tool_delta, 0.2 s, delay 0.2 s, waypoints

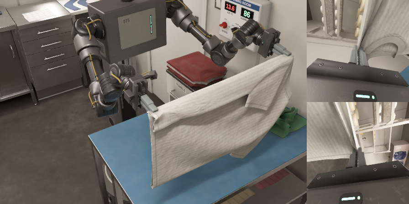R -25 617 824, 53 17 -83, 9 -98 -14, 4. L 500 617 1160, 53 17 -83, -9 99 14, 4. Base. Camera 1959, -2 58 82, 100 4 0

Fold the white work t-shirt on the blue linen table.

R500499500500500500496 L500500500500500500497 B500500500
